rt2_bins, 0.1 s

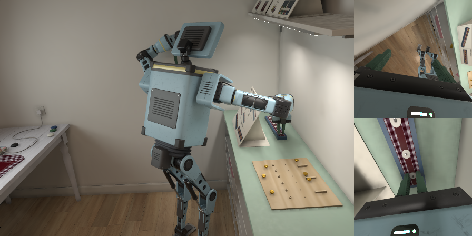R 470 -419 837, 0 0 -100, 64 -77 0, 17. L 379 338 1249, 0 0 -100, 0 -100 0, 110. Base. Camera -1123 -1167 1670, 63 68 -37, 70 -70 -10

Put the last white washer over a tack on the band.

0 128 128 128 128 129 128 193 128 128 128 128 128 128 0 128 128 128
